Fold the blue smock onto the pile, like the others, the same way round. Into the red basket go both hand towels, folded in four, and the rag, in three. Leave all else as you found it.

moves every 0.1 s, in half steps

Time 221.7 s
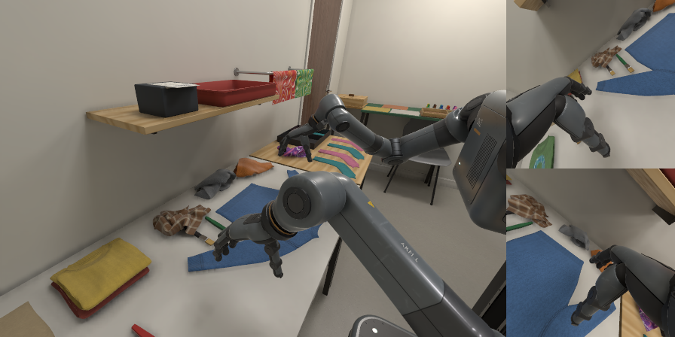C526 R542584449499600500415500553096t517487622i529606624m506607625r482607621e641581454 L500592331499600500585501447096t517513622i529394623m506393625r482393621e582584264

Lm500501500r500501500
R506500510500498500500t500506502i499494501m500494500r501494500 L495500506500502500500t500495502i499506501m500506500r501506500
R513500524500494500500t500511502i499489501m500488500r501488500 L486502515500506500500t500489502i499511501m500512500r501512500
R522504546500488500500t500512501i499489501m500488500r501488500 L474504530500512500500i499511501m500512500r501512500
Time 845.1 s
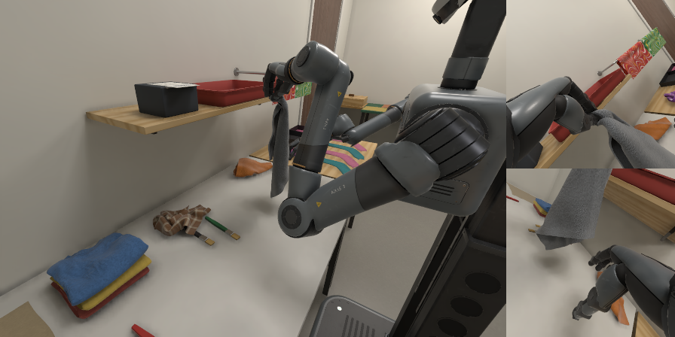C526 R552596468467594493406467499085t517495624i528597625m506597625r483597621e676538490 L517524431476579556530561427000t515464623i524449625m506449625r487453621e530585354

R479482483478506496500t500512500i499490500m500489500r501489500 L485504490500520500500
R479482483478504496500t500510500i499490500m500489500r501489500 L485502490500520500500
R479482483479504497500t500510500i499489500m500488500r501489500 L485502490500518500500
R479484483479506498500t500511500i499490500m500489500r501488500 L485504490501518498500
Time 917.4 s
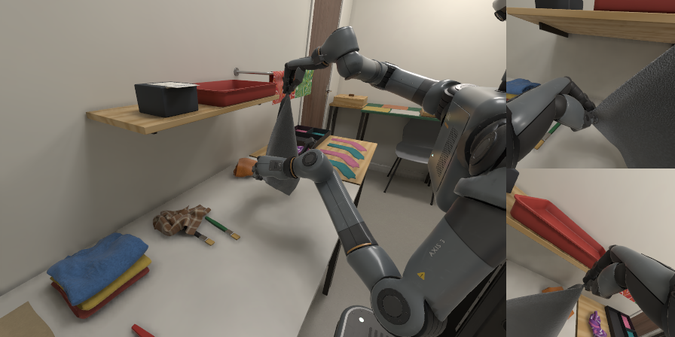C526 R532524457476592530432462563000t514542623i524552625m506548623r487547621e629513483 L509586422482566573597525501000t517462624i524449625m506450625r487452621e567597308

R522512515496488503500 L500486491483512512500e469480482
R522510513496488503500 L502484492483512512500
R522510513495486502500 L502482492483512512500
R522512513496486500500 L502482492484512510500
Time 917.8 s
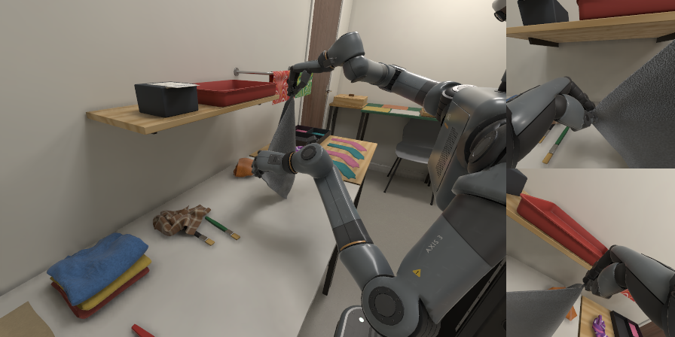C526 R536527460472593525427463557000t514542623i524551625m506548623r487547621e640516487 L509583420482573566594533489000t517461624i524449625m506450625r487452621e561593305

R522514513497488501500 L502484492484512510500
R522514513498490499500e551494505 L502480492483512512500
R522514513499490497500e547496503 L503480490483512512500
R521516512498490495500e543500503 L504480491483514512500
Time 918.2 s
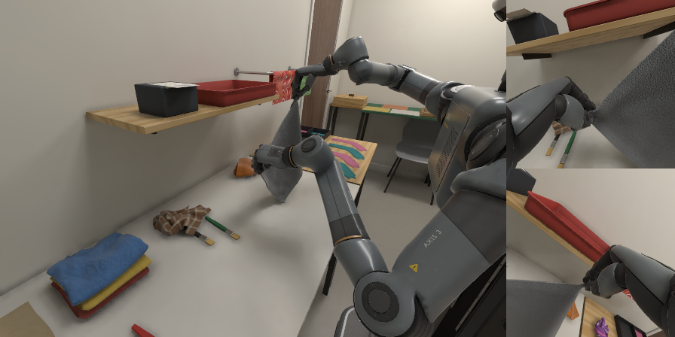C526 R541530463470593521422464551000t514542623i524551625m506548623r487547621e651516488 L510580418481580558589538476000t517461624i524449625m506450625r487452621e555588302

R522518511498490495500e540498500 L504480493483514512500
R521518512500490496500 L504480493484512510500
R521520512500490496500 L504480493484512510500
R522520511499490493500 L505476494483512512500
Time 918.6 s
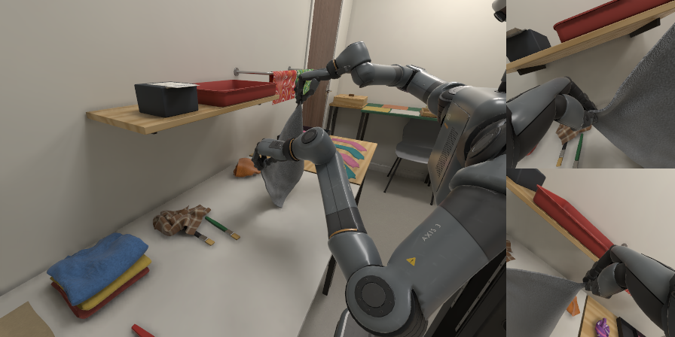C526 R545534466472594518417467546000t514542623i524551625m506548623r487547621e659515488 L511576416479585549583542463000t517461624i524449625m506451625r487452621e550583300

R522518511501490494500 L505476494482512509500
R520520510500490496500 L508474493482512505500
R520522510500490496500 L508470493480512504500e467460499
R520524510498490495500 L509464491480512504500
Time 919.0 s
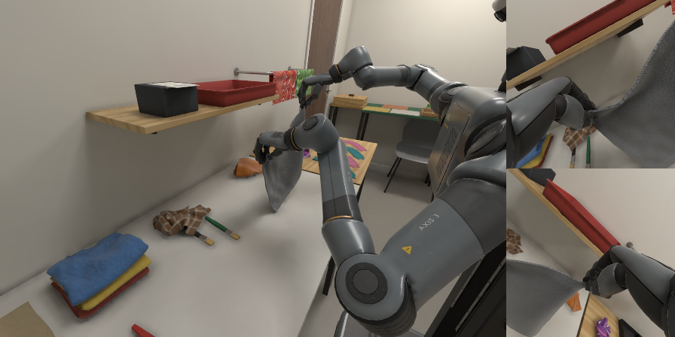C526 R550539468475595517413470539000t514542623i524551625m506548623r487547621e667514487 L512570414479589539577540450000t516460624i524449625m506451625r487452621e544576300

R519522507498492495500 L512460490479512503500
R519522507500492496500 L513456491479512501500
R519524507500490496500 L513452491479512501500
R518526509500490496500 L514452489479512503500
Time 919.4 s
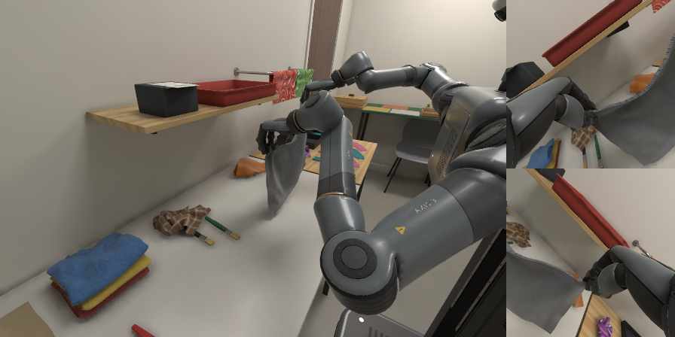C526 R554544469477596515409473533000t514543623i524551625m506548623r487547621e674513485 L515561412480594527571533438000t516460623i524449625m506450625r487452621e537567303

R517524506500492496500 L516450490480512504500
R517524506498492495500 L516450490481512502500
R513518504500492496500 L513458491484510501500
R509512504 L510470494488506501500
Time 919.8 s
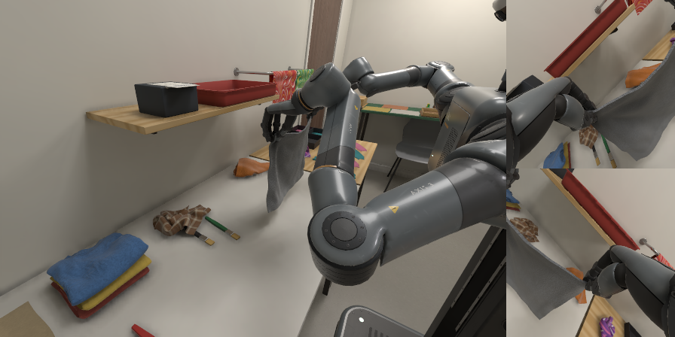C526 R557549471479597513407476527000t514543623i524551625m506549623r487547621e678511483 L518552409480597516565525428000t516460623i524449625m506450625r487452621e532559307

R505506503498498499500 L506484496493504501500
R502502501
R501500498500500500500
hold
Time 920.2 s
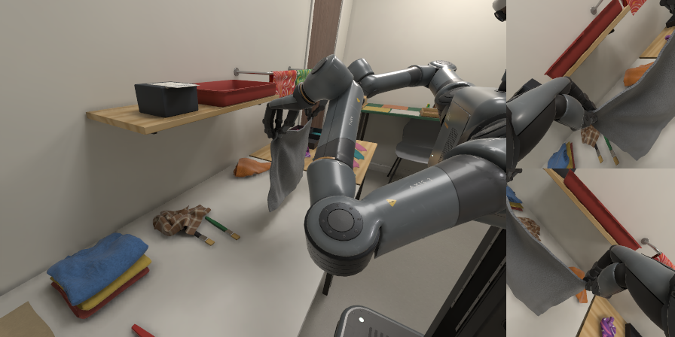C526 R558550471480597512406477527000t514543623i524551625m506549623r487547621e679511482 L519550409480597513564523427000t516460623i524449625m506450625r487452621e531557308

hold
hold
hold
hold
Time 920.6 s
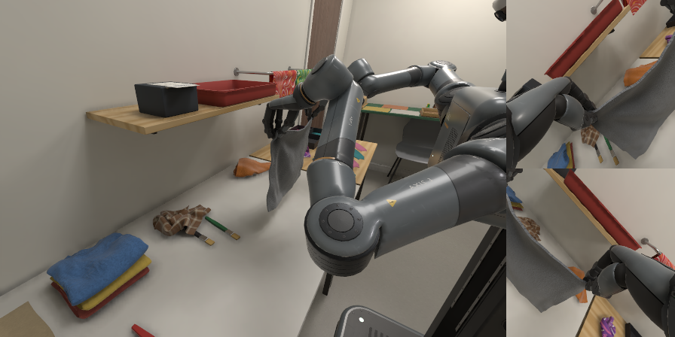C526 R558550471480597513406477527000t514543623i524551625m506549623r487547621e679511482 L519550409480597513564523427000t516460623i524449625m506450625r487452621e531557308

hold
hold
hold
R499512502 L498512499500498500500
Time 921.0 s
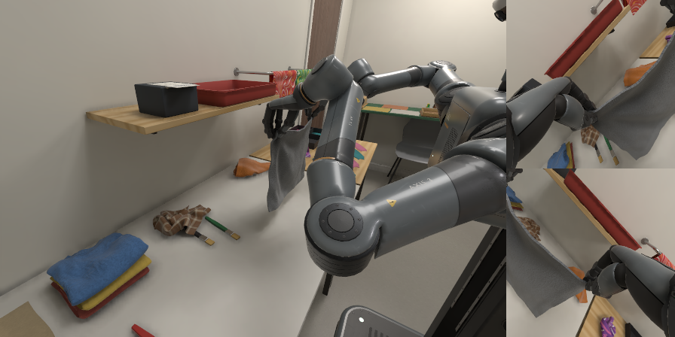C526 R558550471480597513406477527000t514543623i524551625m506549623r487547621e679511482 L519550409480597513564523427000t516460623i524449625m506450625r487452621e531557308

R498526504499502497500 L496526500499498497500
R496542509497504496500 L488542501497496496500
R489552513497504496500 L482552505498496495500
R480552517497504496500 L477552511498496495500
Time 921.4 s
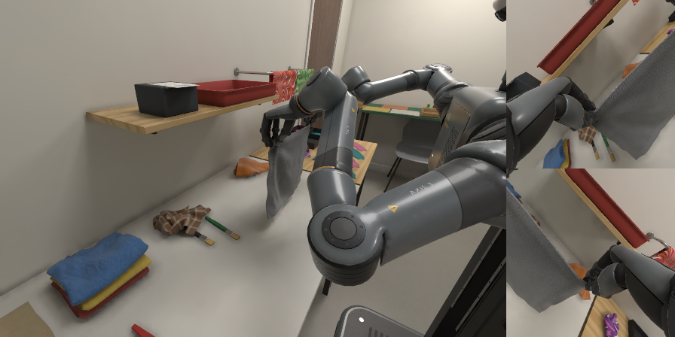C526 R557558473482598512407479529000t514543623i524551625m506549623r487547621e677514484 L517558409482598512566521428000t516460623i524449625m506450625r487452621e533560307

R472546520497502496500 L471546517497498496500
R463540524497500496500 L464540523497500496500e498502508
R458534526497500496500 L458534526
R458534526 L456532525499500497500
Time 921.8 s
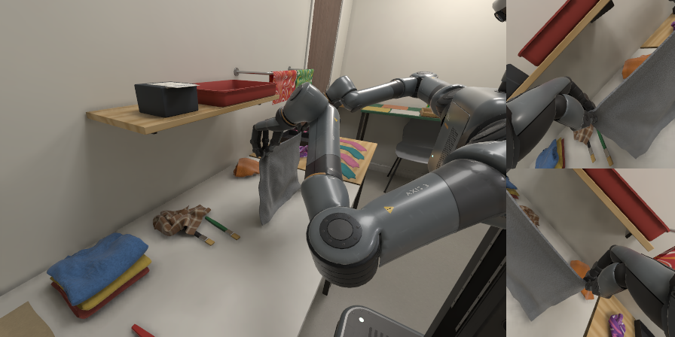C526 R549567477485598509406483530000t514543623i524551625m506549623r487547621e669522488 L509567414485598510567518428000t516460623i524449625m506450625r487452621e533562308

R460534527498500499500 L459534524499500497500
R461536525499500497500e462524508 L461538525499500497500
R463538524499500497500e462522506 L462538523
R463538524e464526505 L463540522498500499500
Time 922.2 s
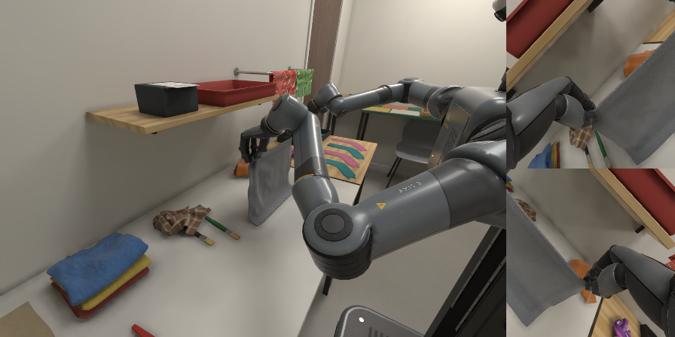C526 R541575483487599508406485531000t514543623i524551625m506549623r487547621e660527489 L500575419487599509568515428000t516460623i524449625m506450625r487452621e533563312

R463540524498500499500e465528503 L463540522499500497500
R464542523499500497500e459524502 L464540523499498497500
R464544523499500497500 L464542523
R464540523 L464540523498500499500
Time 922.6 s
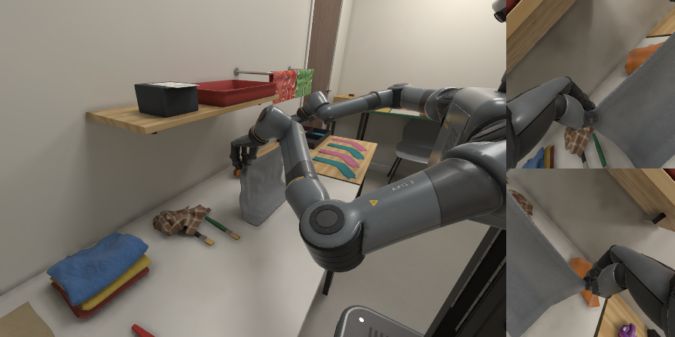C526 R533584488489599507406487531000t514543623i524551625m506549623r487547621e652533490 L492584424489599507569513428000t516460623i524449625m506450625r487452621e533565318

R467542522498500499500 L467544522
R470542521 L466544519499500497500
R468544520499500497500 L468546520
R468546520 L468546520
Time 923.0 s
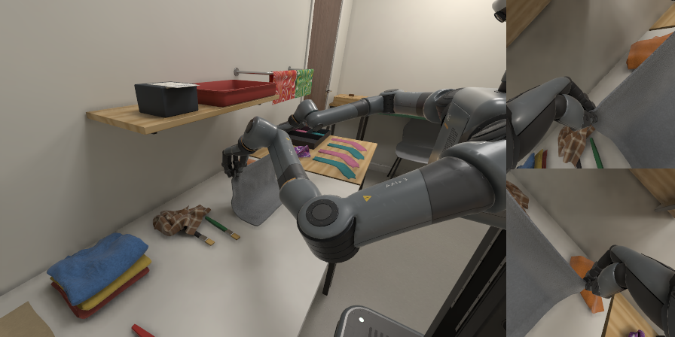C526 R526593492490599506406489531000t514543623i524551625m506549623r487547621e644539488 L485593429491599506569511428000t516460623i524449625m506450625r487452621e533566323

R468546520 L468546520498500499500
R471548519499500497500 L471546519
R472548520 L471546517499500497500
R472548520499500497500 L471548517499500497500
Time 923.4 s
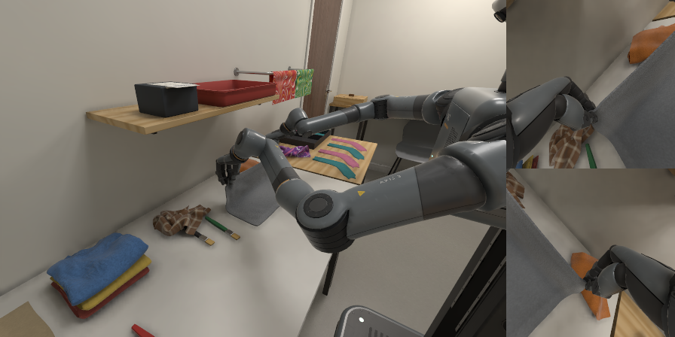C526 R519603497492600505405491531000t514543623i524551625m506549623r487547621e636544486 L479604433492600505569509428000t516460623i524449625m506450625r487452621e534567330

R474548516499500497500 L474548516499500497500
R479538512499500497500 L480540513499500497500
R487528509 L485528508
R493514505 L494512504500500500500
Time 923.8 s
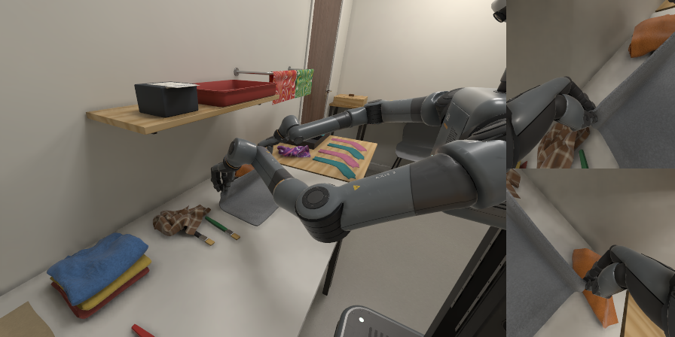C526 R514612500494600504405493531000t514543623i524551625m506549623r487547621e629548483 L474612436494600504569507428000t516460623i524449625m506450625r487452621e535568336

R499504502500500500500
L500498500
hold
L500500500
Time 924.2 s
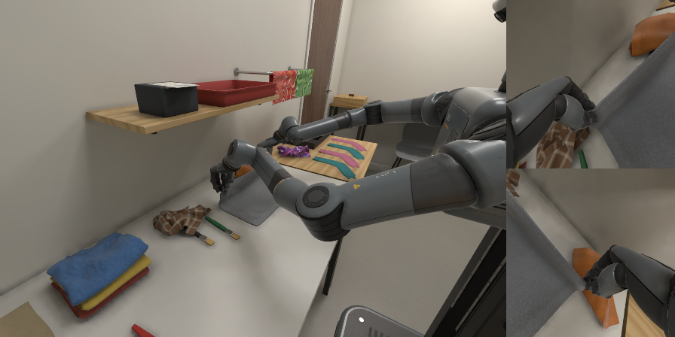C526 R514613500494600504405493531000t514543623i524551625m506549623r487547621e629549482 L474613436494600504569507428000t516460623i524449625m506450625r487452621e535567337

hold
R501498498 L501498498
R505492494501500503500 L503492495501500503500
R511484487503502504500e518490509 L508484488
R517478479504502506500 L514478480504502506500
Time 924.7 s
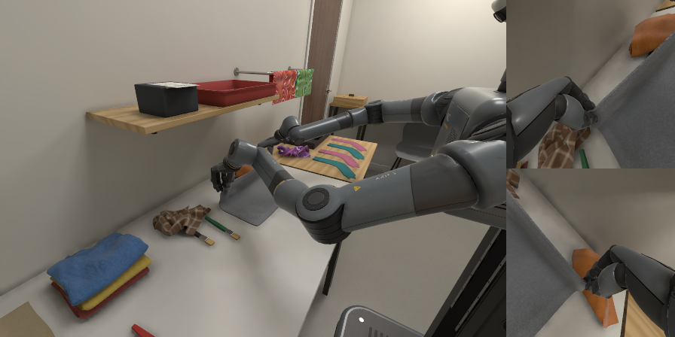C526 R515611499493600505405492532000t514543623i524551625m506549623r487547621e631548483 L474611435493600504569508428000t516460623i524449625m506450625r487452621e535568335

R523476476505502509500 L519476476505502509500e497504452
R530484470505502509500 L523486471506502510500
R531492469506502510500 L528494471506504510500
R533500469506502510500 L530500470508504511500
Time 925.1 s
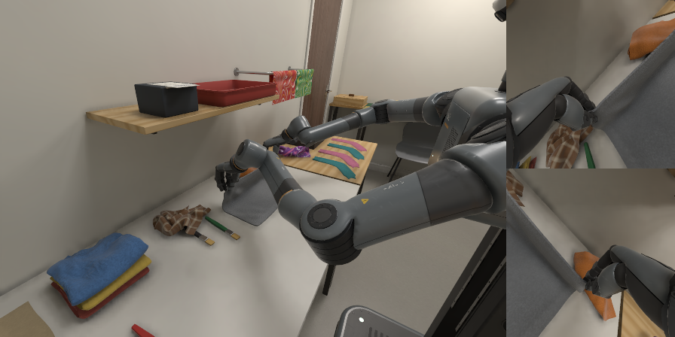C526 R520608493486599509407484533000t514543623i524551625m506549623r487547621e639549486 L479608430486599509566516427000t516460623i524449625m506450625r487452621e536570324

R535502470506502510500 L530502470508504511500
R536504468506502510500 L532506471508502511500
R535506470506502510500 L532508471508502511500
R536508473508502511500 L533510474508502511500
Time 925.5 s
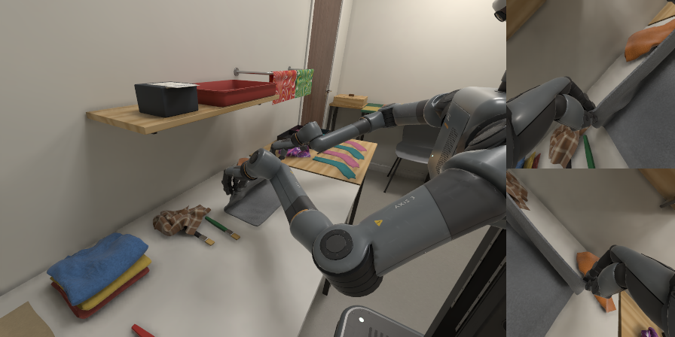C526 R528608487479597514409476533000t514543623i524551625m506549623r487547621e649553486 L486609424478596516563526427000t516460623i524449625m506451625r487452621e540575313

R534512472508502511500e539516497 L532514476506502510500
R534516472508502511500 L531518477506502510500
R533520474508500511500 L528522478508500511500
R532522476506500510500 L528524478508500511500
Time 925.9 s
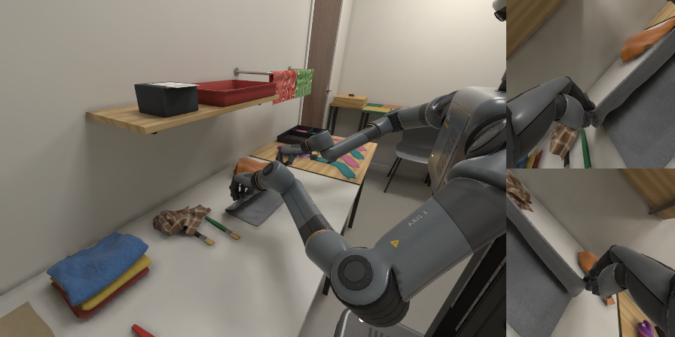C526 R535611481472594521412466532000t514543623i524551625m506549623r487547621e657557485 L492612419471593521560535428000t516460623i524449625m506451625r487452621e547581305

R531524477505500512500 L528526478508502511500
R531526477507500512500 L528526480506502510500
R531530477508500511500 L527528482506500510500
R528530480506500510500 L527528482506500510500
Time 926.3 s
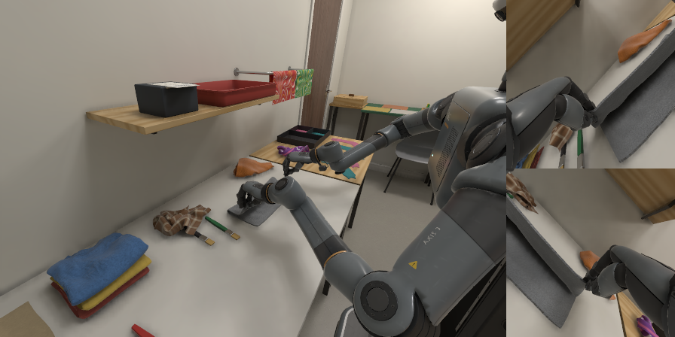C526 R541617476464590526415457531000t514543623i524551625m506549623r487547621e664564482 L498618415464590526557543430000t516460623i524449625m506451625r487452621e555587299

R525532481506500510500 L525530481506500510500e543524481
R525532481507500508500e520522486 L524530483507500508500e542522483
R525532481505500507500 L521530484505500507500
R520526487504500506500 L518526486
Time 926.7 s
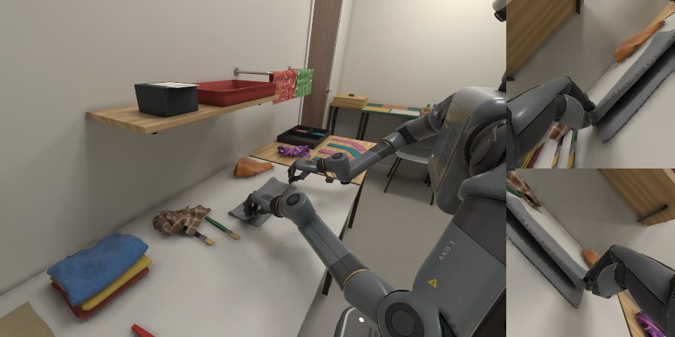C526 R546624473459586530418451529000t514543623i524551625m506549623r487547621e669569478 L503624411458586530554550432000t516460623i524449625m506451625r487452621e565592295

R513518491 L513518491503500504500
R506510496 L506508496
R503504499500500500500
hold
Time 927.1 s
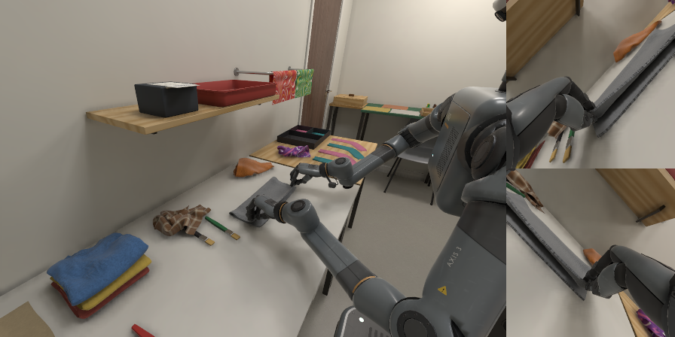C526 R548626471457585531419449528000t514543623i524551625m506549623r487547621e671571477 L504626410457585531553551432000t516460623i524449625m506451625r487452621e568594295

hold
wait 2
R501500503 L504500500
R502500505 L509500500
R502500505 L511500501
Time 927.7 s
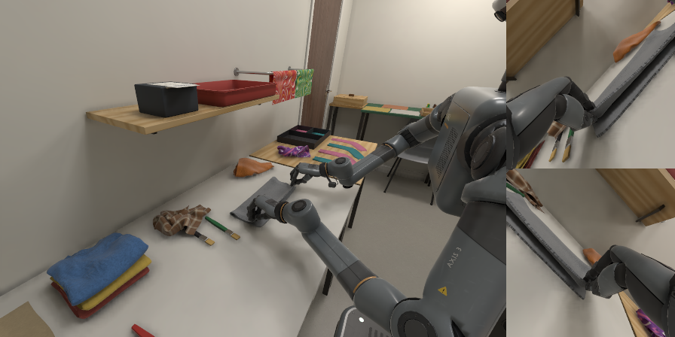C526 R548626472457585531419449528000t514543623i524551625m506549623r487547621e671570477 L506626410457585531553551432000t516460623i524449625m506451625r487452621e569594295

R502500505 L511500501
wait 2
R500500500
hold
Rt509537478i498474486m500491495 Lt507461477i498527486
Rt507526487i499483492m500497498r500505501 Lt505471486i499517492m500505496r500495501
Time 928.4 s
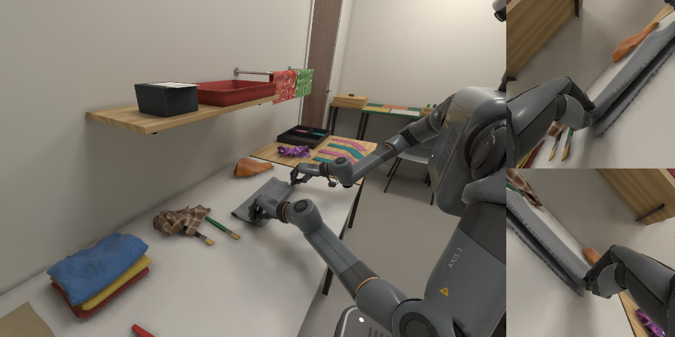C526 R549626473457585530419449528000t514543623i524551625m506549623r487547621e671570477 L507626410457585531553551432000t516460623i524449625m506451625r487452621e570594295

Rt504502498i500503500m500509501r499515501 Lt502494496i500499498m500492499r499489501
Rt503485501i501509499m500515502r498517500 Lt501511500i501486500m500487500r499484501
Rt503482501i501514499m500513501r499511499 Lt501515500i502482500m500485500r499489499
Rt503481501i502515498m500516502r499508499 Lt501518502i501486499m500484501r499491499
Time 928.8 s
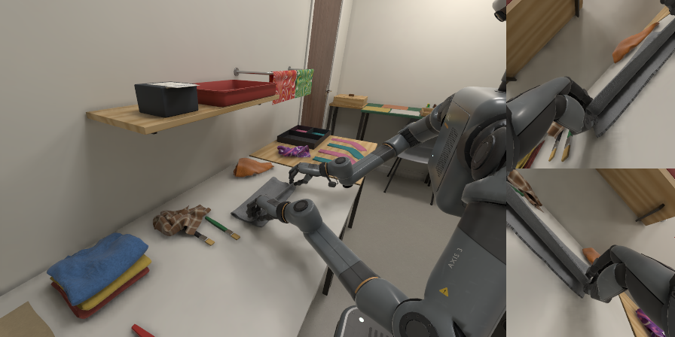C526 R549626473457585530419449528011t516533623i525560625m506560624r486563621e671570477 L507626410457585531553551432012t517466623i525437625m506440624r486438622e570594295

Rt501491501i501513499m500512501 Lt500510501i501491499m500487501
Rt500499500i501509499m500510501 Lt500502500i500496498r500496500
hold
Ri500498501m500498500 Lt500492499i500501500m500501500r500501500
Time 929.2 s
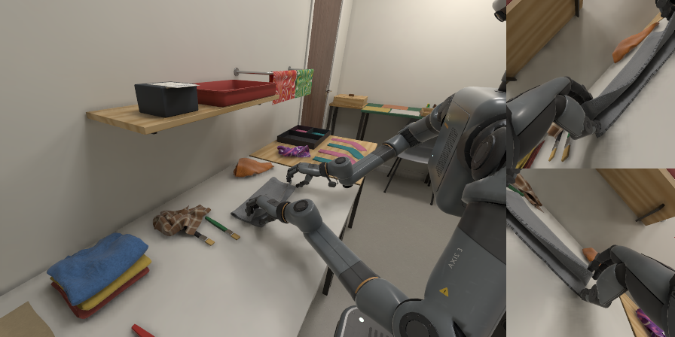C526 R549626473457585530419449528031t517525624i526573623m506573625r486567621e671570477 L507626410457585531553551432030t517475623i526428623m506427625r486433621e570594295

Ri499495501m500495500 Lt501482496i499507500m500506499
Ri499494501m500494500 Lt502472491i499515498m500510498
L501498498t500506501i500500501m500503500r500499500
R508498497i500497500 L505496494t499515504i500498502m500500501
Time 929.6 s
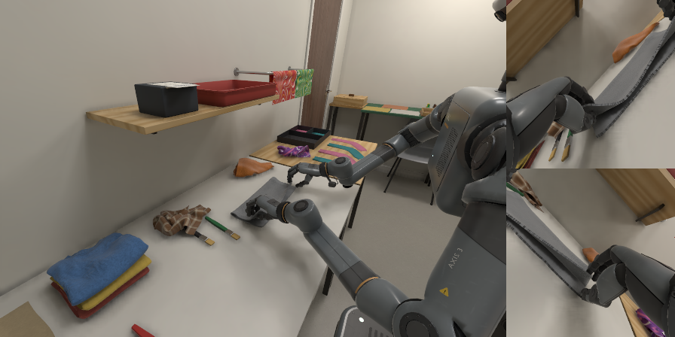C526 R549626473457585530419449528025t517526623i525568625m506567625r486567621e671570477 L507626410457585531553551432004t518456619i525437623m506435623r486434621e570594294

R517492497 L511492487t499521505i500495502
R526484497 L513486478t499508501i500499500
R532478498 L513478473t500502500
R531474500 L509474473t500499500
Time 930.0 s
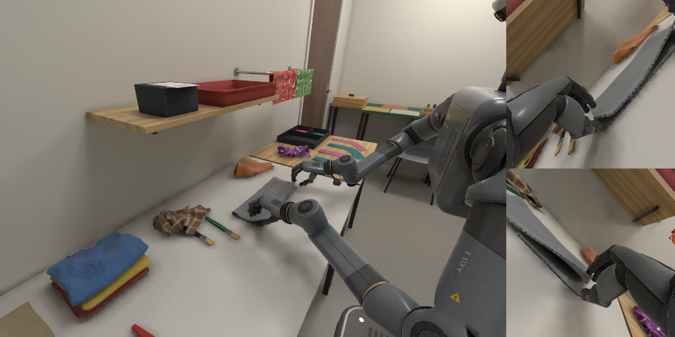C526 R554623472457585530419449528024t517526623i525566624m506567625r486567621e676567478 L509623406457585531553551432025t517474623i525433624m506433625r486433621e571592290

R527470504 L505470476
R523468507e519462512 L500468478
R520466510m500500499 L496466480i500501500
R513472509 L496472485
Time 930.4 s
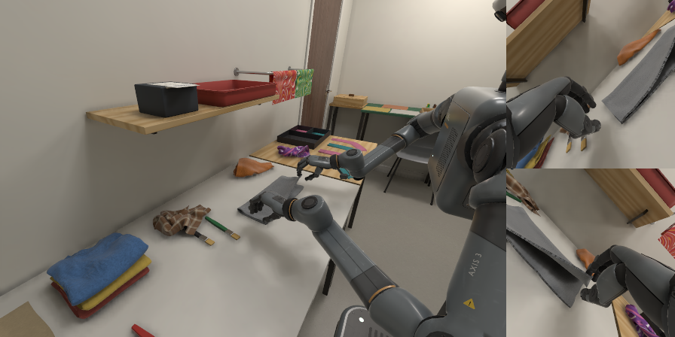C526 R559616474457585531419449528024t517526623i525566624m506567625r486567621e680559480 L509617401457585531553551432025t517474624i525433624m506433625r486433621e570589284

R508480506 L496480489
R503490504i500501500m500501500 L497488496
R500496500
L500500500
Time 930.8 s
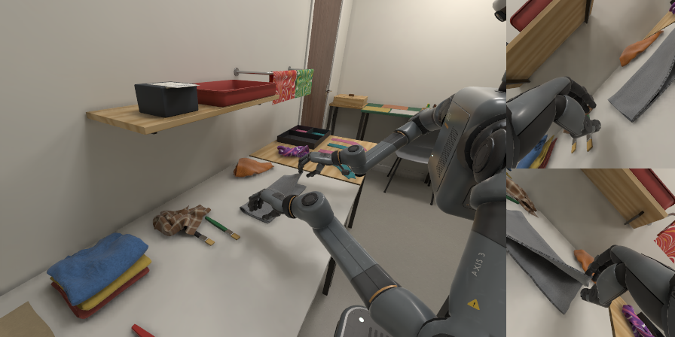C526 R560614474457585530419449528024t517526623i525567624m506567624r486567621e681557480 L509614400457585531553551432024t517474624i525433624m506433625r486433621e569587283

Ri500500501m500500501
hold
hold
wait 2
R504504502497500496500i500500499
